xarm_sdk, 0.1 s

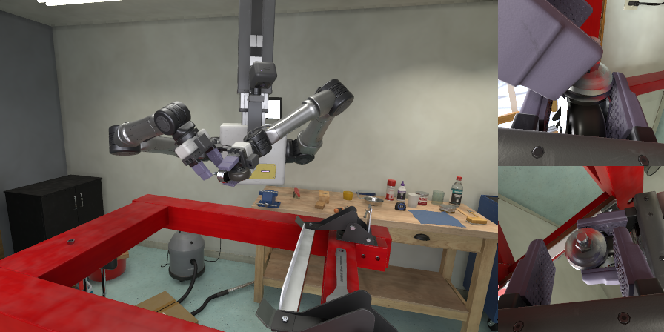R 550 -144 1444, -1 61 -79, -75 51 41, 55. L 562 -100 1430, 74 -52 -42, -35 24 -91, 44. Base. Camera 1315 -82 1607, -98 5 -20, 5 100 3
right.set_servo_cartesian([549.8, -144.0, 1444.4, 152.3, 27.1, -137.8])
right.set_gripper_position(494)
left.set_servo_cartesian([561.9, -99.8, 1429.9, -115.0, 0.1, -125.2])
left.set_gripper_position(395)
base.move(0.0, 0.0, 0.0)

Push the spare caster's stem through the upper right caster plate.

right.set_servo_cartesian([557.3, -185.9, 1448.6, 155.1, 26.6, -132.0])
left.set_servo_cartesian([561.9, -99.6, 1430.9, -114.9, 0.1, -125.1])
left.set_gripper_position(305)
base.move(0.0, -0.1, 0.0)
